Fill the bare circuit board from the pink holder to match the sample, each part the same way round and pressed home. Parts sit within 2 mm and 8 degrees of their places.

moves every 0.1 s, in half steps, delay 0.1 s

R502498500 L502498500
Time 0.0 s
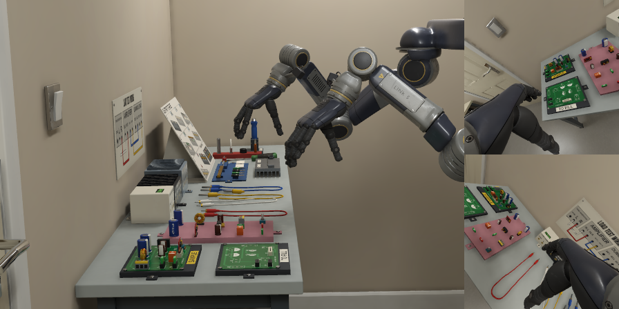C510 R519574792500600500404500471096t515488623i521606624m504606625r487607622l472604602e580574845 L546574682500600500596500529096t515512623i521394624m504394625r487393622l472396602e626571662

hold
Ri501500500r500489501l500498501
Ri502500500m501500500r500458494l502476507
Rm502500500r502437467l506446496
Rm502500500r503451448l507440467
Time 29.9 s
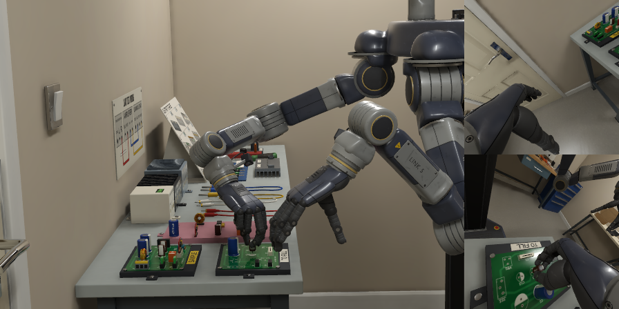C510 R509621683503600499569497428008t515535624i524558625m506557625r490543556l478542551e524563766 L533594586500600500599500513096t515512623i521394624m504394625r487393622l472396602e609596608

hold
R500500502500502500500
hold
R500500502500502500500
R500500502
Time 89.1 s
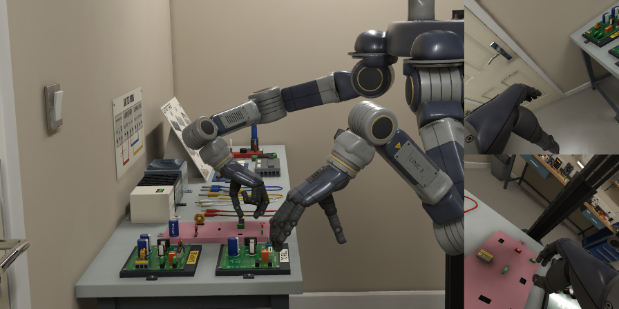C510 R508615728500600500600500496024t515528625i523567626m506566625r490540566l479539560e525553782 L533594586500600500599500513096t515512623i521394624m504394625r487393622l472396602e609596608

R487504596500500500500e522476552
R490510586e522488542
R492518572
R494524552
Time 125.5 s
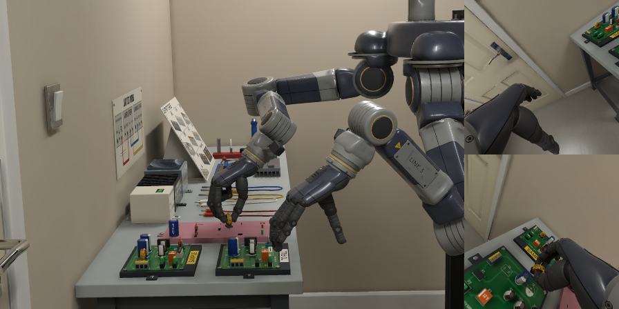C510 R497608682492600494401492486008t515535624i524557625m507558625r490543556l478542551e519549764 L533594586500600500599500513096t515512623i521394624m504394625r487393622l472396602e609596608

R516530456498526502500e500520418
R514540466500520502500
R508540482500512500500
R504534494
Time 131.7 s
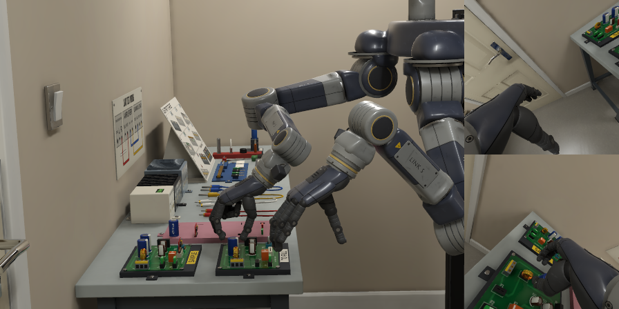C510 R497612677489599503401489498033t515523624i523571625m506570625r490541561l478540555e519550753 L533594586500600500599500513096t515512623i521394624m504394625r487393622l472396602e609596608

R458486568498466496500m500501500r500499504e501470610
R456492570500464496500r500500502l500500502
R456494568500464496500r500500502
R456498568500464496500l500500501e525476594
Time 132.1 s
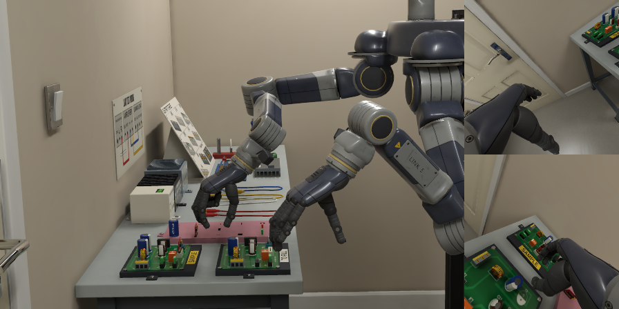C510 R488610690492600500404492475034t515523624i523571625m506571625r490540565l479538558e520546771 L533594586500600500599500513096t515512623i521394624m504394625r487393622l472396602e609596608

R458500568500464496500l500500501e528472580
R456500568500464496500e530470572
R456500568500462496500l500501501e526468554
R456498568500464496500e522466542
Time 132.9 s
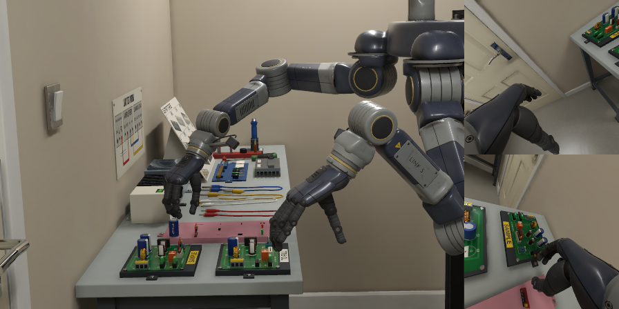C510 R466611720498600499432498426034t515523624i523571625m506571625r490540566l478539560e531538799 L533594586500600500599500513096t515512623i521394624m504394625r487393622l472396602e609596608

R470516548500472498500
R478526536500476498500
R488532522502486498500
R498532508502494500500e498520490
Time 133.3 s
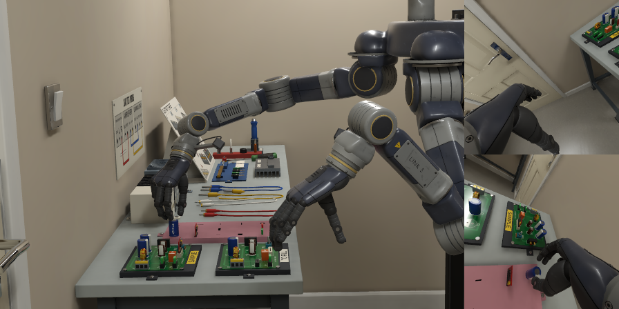C510 R461615729500600499445500417034t515523624i523571625m506571625r490540566l478539560e533547799 L533594586500600500599500513096t515512623i521394624m504394625r487393622l472396602e609596608

R502526500e498510492
R502518500
R502510500
hold
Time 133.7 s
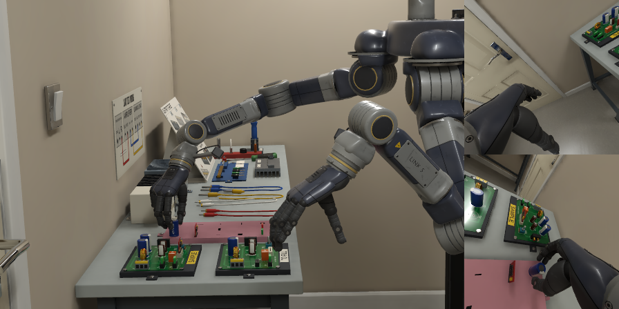C510 R461620729500600500446500416034t515523624i523571625m506571625r490540566l478539560e533550798 L533594586500600500599500513096t515512623i521394624m504394625r487393622l472396602e609596608

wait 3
Rt500505500i500496500m500496500
R502498502
Rt500504500i500495500m500496500
Rt500504500i500495500m500496500
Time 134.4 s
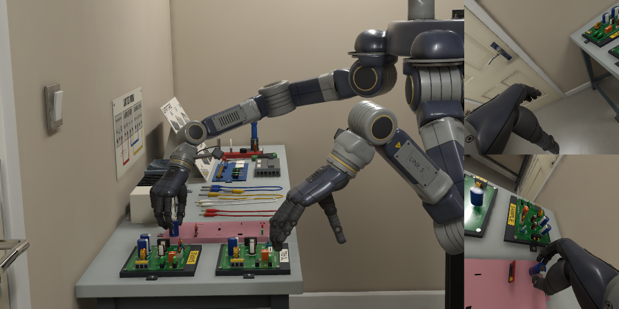C510 R461620729500600500446500416027t515526624i523568625m506568625r490540566l478539560e533551798 L533594586500600500599500513096t515512623i521394624m504394625r487393622l472396602e609596608

Rt500504500i500495500m500496500
Rt500504500i500495500m500496500
Rt500499500i500501500m500496500
Rt500502499i500498499m500500499
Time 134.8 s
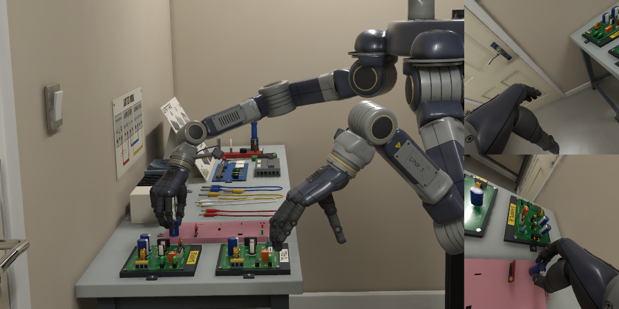C510 R461620729500600500446500416020t515529625i524564626m506564625r490540566l478539560e533551798 L533594586500600500599500513096t515512623i521394624m504394625r487393622l472396602e609596608

Rt501508498i499496499m500498499r500500498l501500499
Rt501511498i499495499r500500497l501500497
Rm500497499r500500497
R502494500t501509498i499494499m500496499r500500497l501500497
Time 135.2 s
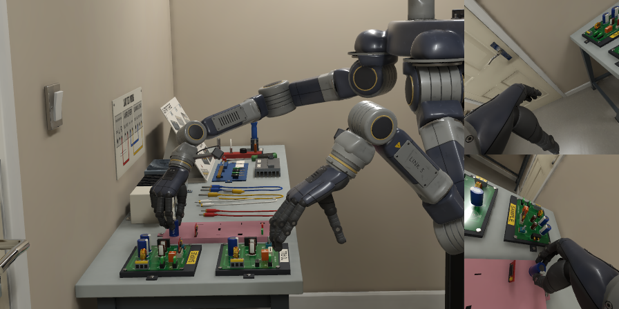C510 R461620729500600500446500416019t515530624i523564626m506564625r490540564l479539558e533551798 L533594586500600500599500513096t515512623i521394624m504394625r487393622l472396602e609596608

R502492500r500500497
R502488502i499494498m500495498r500500497l500500498
R502484502t501509497r500500497l500500498
R502482500t501510497l500500498
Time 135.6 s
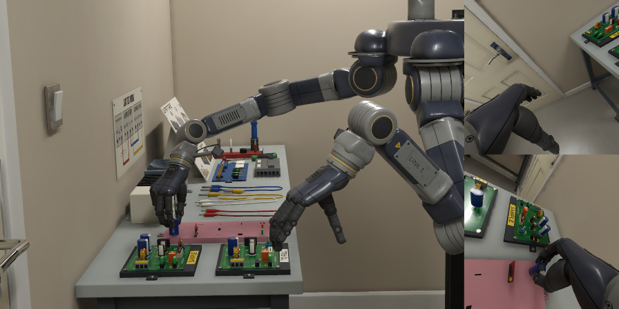C510 R461619729500600500446500416018t515530624i523563626m507564625r491540561l479539555e533550798 L533594586500600500599500513096t515512623i521394624m504394625r487393622l472396602e609596608

R502482500r500501497l500501498
R502484502l500501498
R502488502t501511497
R502494500i500494498r499501499l500501499
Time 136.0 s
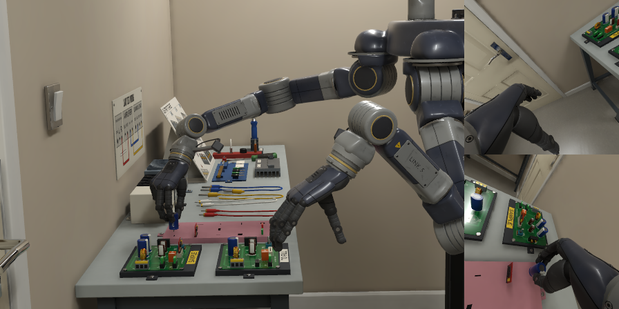C510 R461616729500600500446500416018t515530624i523563625m507563625r491541558l479540552e533548799 L533594586500600500599500513096t515512623i521394624m504394625r487393622l472396602e609596608

hold
Rr499501499l500501499
hold
Rt501512496m499495498r500502499
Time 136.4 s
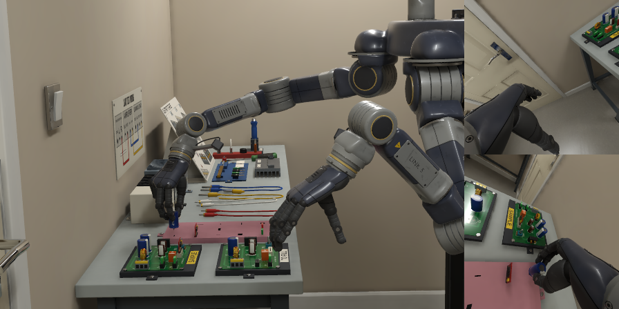C510 R461615729500600500446500416018t515530624i524563625m507563625r490542556l478542551e533548799 L533594586500600500599500513096t515512623i521394624m504394625r487393622l472396602e609596608

Ri498494498
hold
Rt501512497i499493498
hold
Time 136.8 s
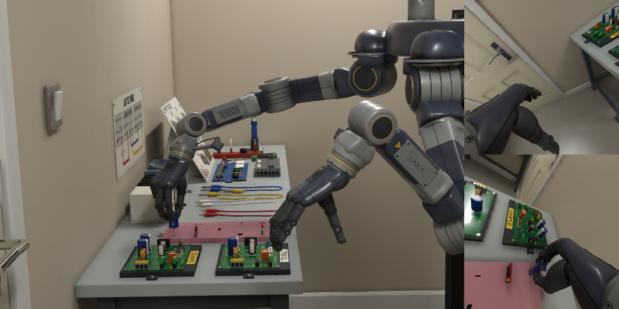C510 R461615729500600500446500416018t515530624i524563625m506563625r490543556l478542551e533548799 L533594586500600500599500513096t515512623i521394624m504394625r487393622l472396602e609596608

hold
R502498500
hold
hold
R508490496500506500500
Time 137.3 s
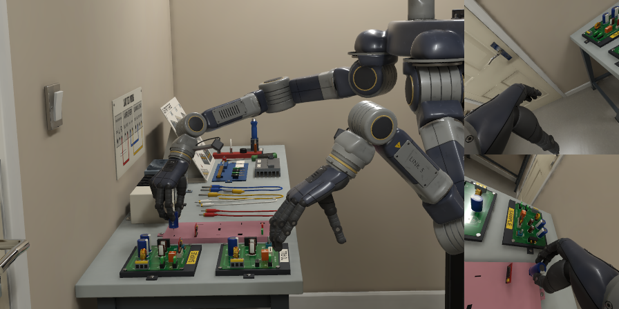C510 R461615729500600500446500416018t515530624i524563625m506563625r490543556l478542551e533548799 L533594586500600500599500513096t515512623i521394624m504394625r487393622l472396602e609596608

R514484490500514500500
R518488486500520500500e498464506
R524492482500526500500
R528494476500532500500
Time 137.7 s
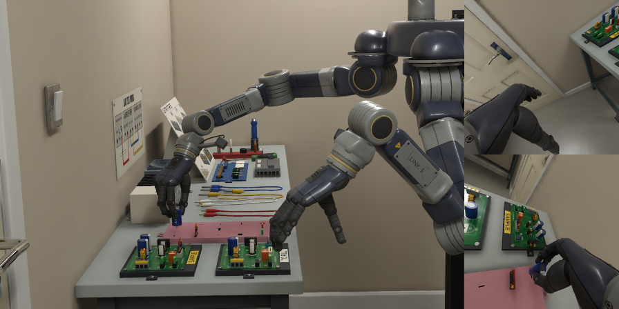C510 R464613726500600500436500423018t515530624i524563625m506563625r490543556l478542551e533543800 L533594586500600500599500513096t515512623i521394624m504394625r487393622l472396602e609596608

R530496472500536502500
R534496472500538500500
R536496472498538500500
R534498472498538500500
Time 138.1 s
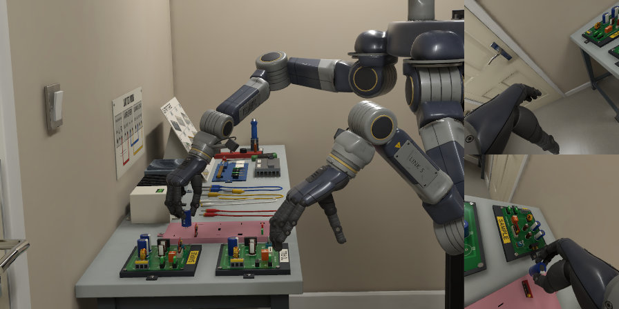C510 R470612720500600501418500443018t515530624i524563625m506563625r490543556l478542551e530531798 L533594586500600500599500513096t515512623i521394624m504394625r487393622l472396602e609596608

R532500472500540500500
R530498472500540500500
R530498470498538500500
R532498472498538500500e478516460
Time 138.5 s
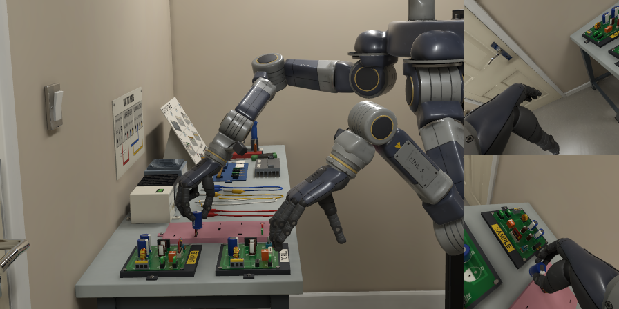C510 R477612714500600500405500469018t515530624i524563625m506563625r490543556l478542551e528532793 L533594586500600500599500513096t515512623i521394624m504394625r487393622l472396602e609596608

R534498472500538500500e476510454
R532498472500538500500
R532500472500538500500
R532500472500538500500
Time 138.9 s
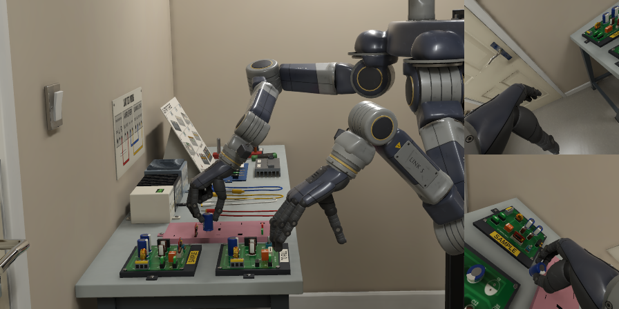C510 R484612707499600500400499498018t515531624i524563625m506563625r490543556l478542551e523535784 L533594586500600500599500513096t515512623i521394624m504394625r487393622l472396602e609596608

R532500472500538500500e482516440
R534502474500538500500e484514436
R534502474500538500500e486514436
R532502474502536500500e490520438 Le496502496
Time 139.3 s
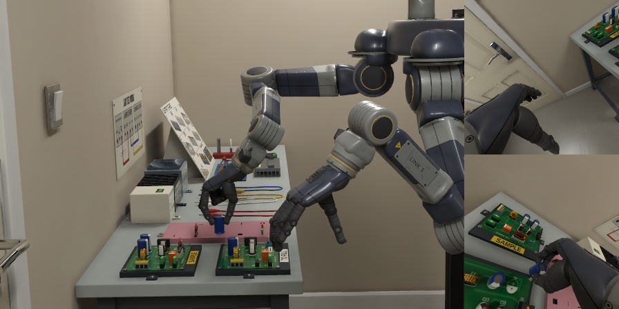C510 R491612701499600500404499527018t515530624i524563625m506563625r490543556l478542551e519539771 L533594586500600500599500513096t515512623i521394624m504394625r487393622l472396602e609596609

R528500476502532500500e496522442
R526506480500528500500e498518452
R522510484500524500500
R516512488500518500500
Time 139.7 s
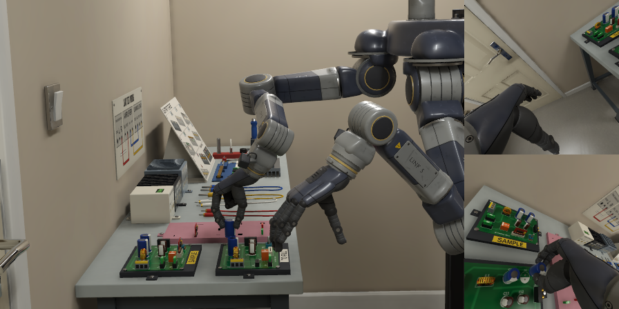C510 R498614695499600501414499551018t515530624i524562625m506563625r490543556l478542551e518544756 L533594586500600500599500513096t515512623i521394624m504394625r487393622l472396602e609596608

R510518492500512500500
R506520498500506500500
R502514502
R502508502
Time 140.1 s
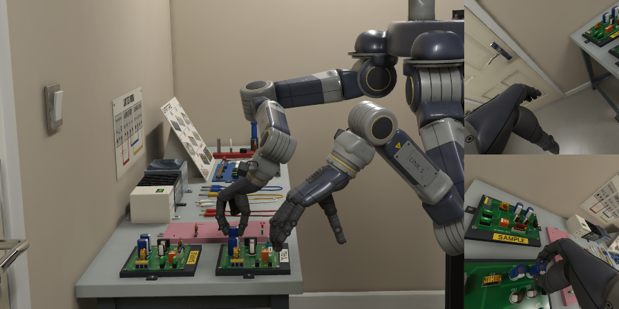C510 R499617694499600501417499556018t515530624i524562625m506563625r490543556l478542551e518547753 L533594586500600500599500513096t515512623i521394624m504394625r487393622l472396602e609596608

hold
hold
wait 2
R500498502498500500500t502512497i498492498
R500500502
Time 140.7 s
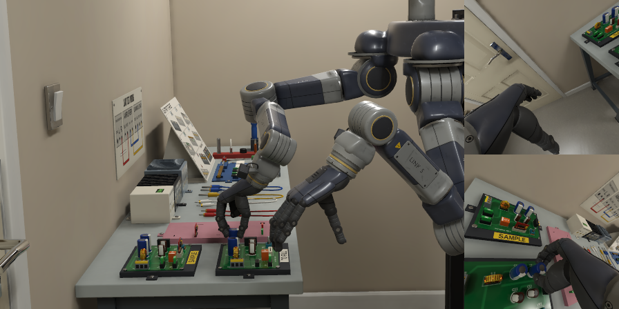C510 R499618694499600501417499556018t515531624i524562625m506563625r490543556l478542551e518548753 L533594586500600500599500513096t515512623i521394624m504394625r487393622l472396602e609596608

R502504502
R502506502
R502506502
R502506502
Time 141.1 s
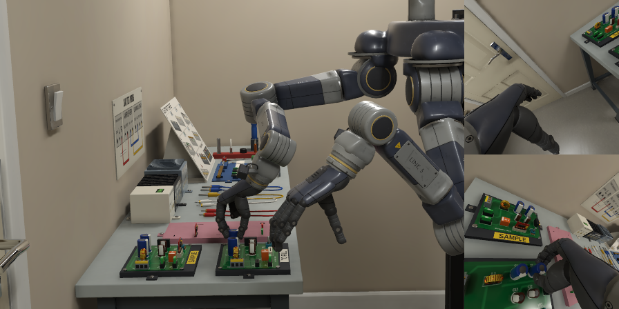C510 R499619694499600500417499556018t515530624i524562625m506563625r490543556l478542551e519548754 L533594586500600500599500513096t515512623i521394624m504394625r487393622l472396602e609596608

R500504502
hold
R502504502
hold
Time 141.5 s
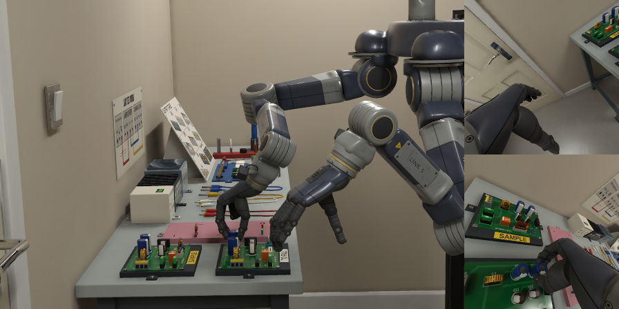C510 R499619694499600500417499556017t515530624i524562625m506563625r490543556l478542551e519549754 L533594586500600500599500513096t515512623i521394624m504394625r487393622l472396602e609596608

hold
R504506504t502515496i498491497m500494498
R504508504t503524491i497487495m500490496r500500501l500500501
R504514504t504527490i497485495m500488495
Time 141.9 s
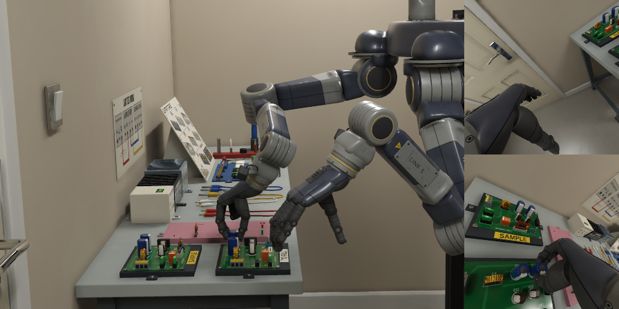C510 R499620694499600500417499556017t515530624i524562625m506563625r490543556l478542551e519549754 L533594586500600500599500513096t515512623i521394624m504394625r487393622l472396602e609596608

R504520504
R504520504r500500499
R504520506l500500499
R504524506e502508496
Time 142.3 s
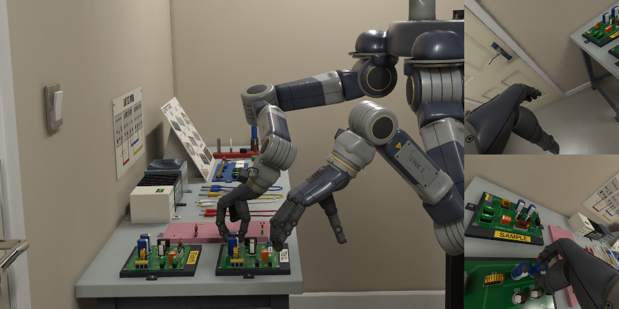C510 R499621694498600500417499556016t514531624i523562625m506563624r490543557l478542552e519550754 L533594586500600500599500513096t515512623i521394624m504394625r487393622l472396602e609596608

R504528506t503527489i499487495e502508494
Re502508496
hold
R504512504
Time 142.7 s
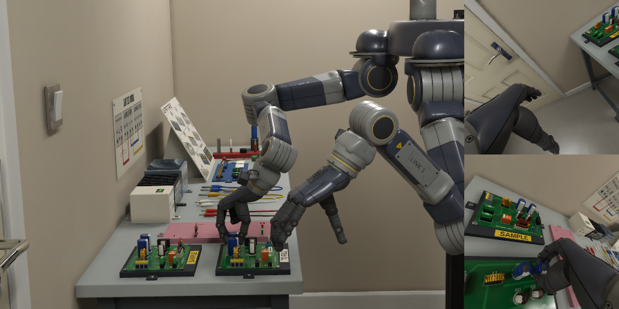C510 R499622694498600500417499556016t515531624i524560625m506562624r490543556l478542551e519550753 L533594586500600500599500513096t515512623i521394624m504394625r487393622l472396602e609596608

R504506504
R504500504
R504496504
R502494504
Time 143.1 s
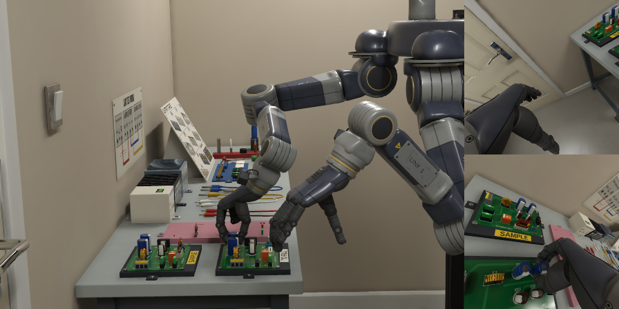C510 R499622694499600500417499556016t515531624i525561625m506563624r490543556l478542551e519550753 L533594586500600500599500513096t515512623i521394624m504394625r487393622l472396602e609596608

hold
hold
hold
hold
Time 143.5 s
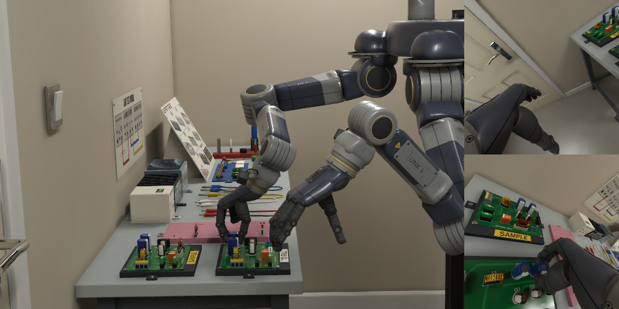C510 R499622694499600500417499556016t515531624i525561625m506563624r490543556l478542551e519549753 L533594586500600500599500513096t515512623i521394624m504394625r487393622l472396602e609596608

Rt501514496i498494498m500494498
Rt501500500i500499500m500499500
R502494502t500499500i500501500m500501500
R502492502t500498500i500503500m500503500
R504480502t500497500i500504500m500504500
